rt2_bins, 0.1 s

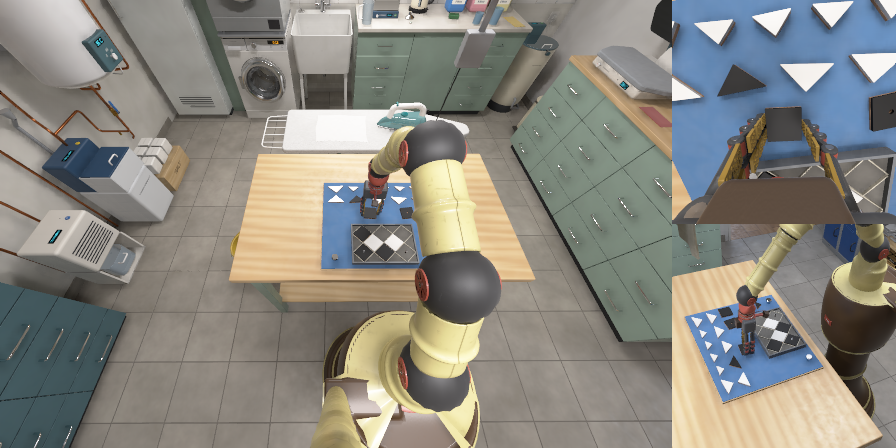R 648 32 918, 0 0 -100, -9 -100 0, 57. Base. Camera 48 192 1806, 51 0 -86, 0 -100 0

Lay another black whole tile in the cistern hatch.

0 127 128 136 128 128 132 153 128 128 128
